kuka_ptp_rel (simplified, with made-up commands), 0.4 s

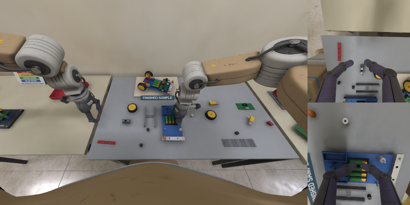R joints 92 11 -112 98 -69 -4 -4, 361 -130 850, 2 0 -100, -100 0 -2, 9, tips 0 -14 144, 0 11 144. L joints 111 38 -118 121 -69 6 -7, 338 269 935, 1 0 -100, 100 7 1, 26, tips 0 22 146, 0 -21 147. Torso joints 523. Base. Head 0 54. Camera 93 1 1382, 58 0 -81, 0 -100 0

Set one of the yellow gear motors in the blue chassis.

R: PTP_REL {A1 0.74, A2 0.35, A3 0.45, A4 0.87, A5 -0.55, A6 0.48, A7 0.49}
R: GRIP(29.2)
R: SET_thumb({thumb_x 0.0, thumb_y -10.9, thumb_z 2.7})
R: SET_index({index_x 0.0, index_y 14.1, index_z 4.3})
L: GRIP(25.5)
